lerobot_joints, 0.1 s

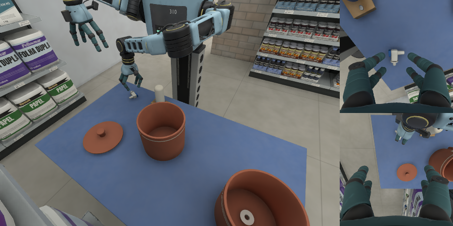R joints 128 42 -105 99 -61 97 145, 444 -169 358, 0 0 -100, 0 100 0, 112, tips 19 -66 131, 19 66 131, -19 66 131, -19 -66 131. L joints 89 -7 -104 95 -98 75 79, 329 -128 90, 10 -4 -99, 90 -42 11, 45, tips 19 31 131, 19 -31 131, -19 -31 131, -19 31 131. Torso joints 646. Base. Camera 819 436 596, -58 -38 -72, -51 86 -5
{"right_j1.pos": 128.3, "right_j2.pos": 41.9, "right_j3.pos": -104.7, "right_j4.pos": 98.7, "right_j5.pos": -60.7, "right_j6.pos": 97.4, "right_j7.pos": 145.0, "right_grip.pos": 100, "right_thumb_x.pos": 18.6, "right_thumb_y.pos": -65.9, "right_thumb_z.pos": 131.2, "right_index_x.pos": 18.6, "right_index_y.pos": 65.7, "right_index_z.pos": 131.2, "right_middle_x.pos": -18.6, "right_middle_y.pos": 65.7, "right_middle_z.pos": 131.2, "right_ring_x.pos": -18.6, "right_ring_y.pos": -65.7, "right_ring_z.pos": 131.2, "left_j1.pos": 89.3, "left_j2.pos": -6.7, "left_j3.pos": -104.0, "left_j4.pos": 95.0, "left_j5.pos": -98.2, "left_j6.pos": 74.8, "left_j7.pos": 78.6, "left_grip.pos": 41, "left_thumb_x.pos": 18.6, "left_thumb_y.pos": 30.8, "left_thumb_z.pos": 131.0, "left_index_x.pos": 18.6, "left_index_y.pos": -30.7, "left_index_z.pos": 131.2, "left_middle_x.pos": -18.6, "left_middle_y.pos": -30.8, "left_middle_z.pos": 131.2, "left_ring_x.pos": -18.6, "left_ring_y.pos": 30.9, "left_ring_z.pos": 131.3, "t1.pos": 645.9, "forward.pos": 0.0, "left.pos": 0.0, "turn_left.pos": 0.0}

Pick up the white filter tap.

{"right_j1.pos": 128.3, "right_j2.pos": 41.9, "right_j3.pos": -104.7, "right_j4.pos": 98.7, "right_j5.pos": -60.7, "right_j6.pos": 97.4, "right_j7.pos": 145.0, "right_grip.pos": 100, "right_thumb_x.pos": 18.6, "right_thumb_y.pos": -65.8, "right_thumb_z.pos": 131.2, "right_index_x.pos": 18.6, "right_index_y.pos": 65.7, "right_index_z.pos": 131.2, "right_middle_x.pos": -18.6, "right_middle_y.pos": 65.7, "right_middle_z.pos": 131.2, "right_ring_x.pos": -18.6, "right_ring_y.pos": -65.7, "right_ring_z.pos": 131.2, "left_j1.pos": 87.7, "left_j2.pos": -7.5, "left_j3.pos": -105.8, "left_j4.pos": 93.7, "left_j5.pos": -99.7, "left_j6.pos": 73.4, "left_j7.pos": 78.8, "left_grip.pos": 41, "left_thumb_x.pos": 18.6, "left_thumb_y.pos": 30.9, "left_thumb_z.pos": 130.9, "left_index_x.pos": 18.6, "left_index_y.pos": -31.6, "left_index_z.pos": 131.2, "left_middle_x.pos": -18.6, "left_middle_y.pos": -30.7, "left_middle_z.pos": 131.3, "left_ring_x.pos": -18.6, "left_ring_y.pos": 30.7, "left_ring_z.pos": 131.2, "t1.pos": 645.8, "forward.pos": 0.0, "left.pos": 0.0, "turn_left.pos": 0.0}
